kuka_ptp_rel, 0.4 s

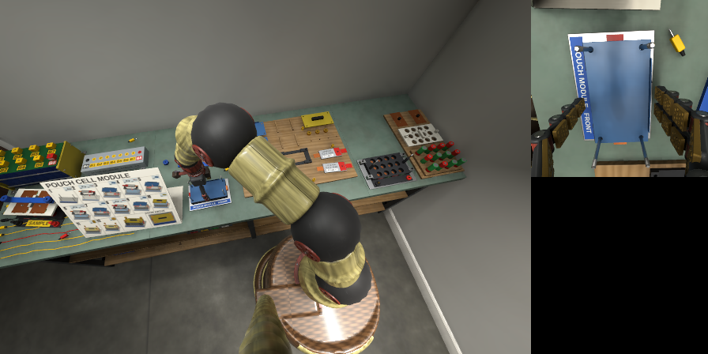R joints -46 29 34 84 0 33 128, 447 427 61, 0 0 -100, 99 12 0, 102. Torso joints 272. Camera 41 193 942, 45 -5 -89, -9 -100 1

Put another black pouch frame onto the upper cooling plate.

PTP_REL {A1 0.93, A2 -6.75, A3 -2.27, A4 3.08, A5 -0.02, A6 5.72, A7 -0.88}
GRIP(61.7)
